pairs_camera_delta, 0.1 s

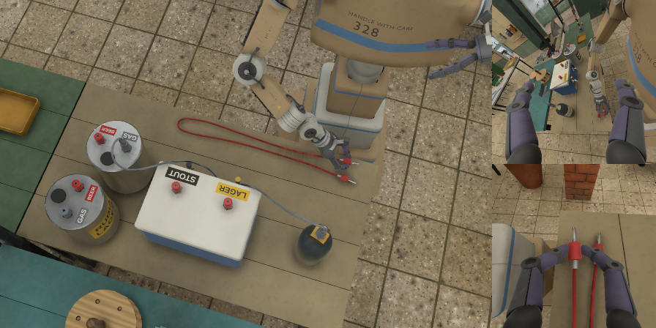R 345 -11 1776, 65 45 61, -29 89 -35, 13, tips 0 -14 145, 0 16 146. L 447 -251 1244, -91 14 39, 21 -65 73, 126, tips 0 75 146, 0 -74 147. Base. Camera 1703, 2 -35 -94

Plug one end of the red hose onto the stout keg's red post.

R: position x=-31 y=-15 z=-41 rotation rx=+0.1 ry=+0.1 rz=-0.2 grip=-13 thumb thumb_x=+0 thumb_y=+20 thumb_z=-10 index index_x=+0 index_y=-36 index_z=-21 | L: position x=+0 y=+0 z=+0 rotation rx=+0.0 ry=+0.2 rz=-0.1 | base forward=+0 left=+0 turn_left=+0.0
